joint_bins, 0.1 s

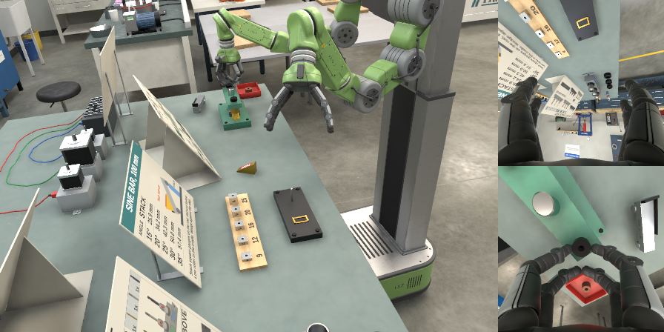R joints 18 6 63 49 109 161 132, 533 -345 125, 0 0 -100, 75 -66 0, 27, tips 19 -20 147, 18 23 147, -18 8 142, -18 -8 142. L joints 14 9 49 88 87 150 54, 534 435 285, 30 57 -77, -88 47 0, 126, tips 18 74 147, 18 -74 147, -18 -74 147, -18 74 147. Torso joints 760. Base. Camera 850 1256 737, -18 -82 -54, -96 27 -8

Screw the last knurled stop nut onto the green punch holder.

128 128 132 122 132 123 106 83 128 127 129 128 127 129 128 131 130 128 127 129 128 128 128 128 128 128 128 255 128 128 128 128 128 128 128 128 128 128 128 128 128 128 128 128
